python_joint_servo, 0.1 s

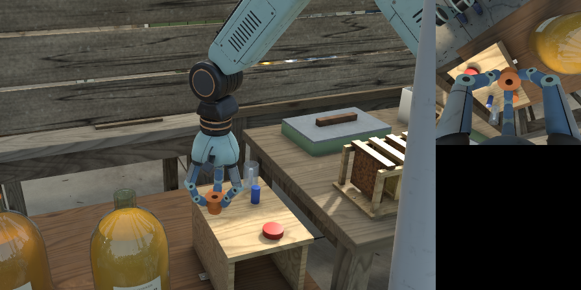R joints -33 34 103 -6 38 2, 408 277 902, 0 0 -100, 81 59 0, 34, tips 0 -23 145, 21 14 146, -23 13 146. Torso joints 292. Base. Camera -343 486 1406, 86 -25 -44, -27 -96 1
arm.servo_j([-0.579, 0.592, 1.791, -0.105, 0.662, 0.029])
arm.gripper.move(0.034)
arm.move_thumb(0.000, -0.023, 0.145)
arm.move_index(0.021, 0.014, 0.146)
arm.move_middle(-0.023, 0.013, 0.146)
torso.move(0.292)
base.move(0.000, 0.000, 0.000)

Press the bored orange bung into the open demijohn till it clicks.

arm.servo_j([-0.639, 0.603, 1.660, -0.100, 0.786, 0.156])
arm.gripper.move(0.019)
arm.move_thumb(0.000, 0.008, 0.127)
arm.move_index(-0.016, -0.009, 0.117)
arm.move_middle(0.016, -0.009, 0.115)
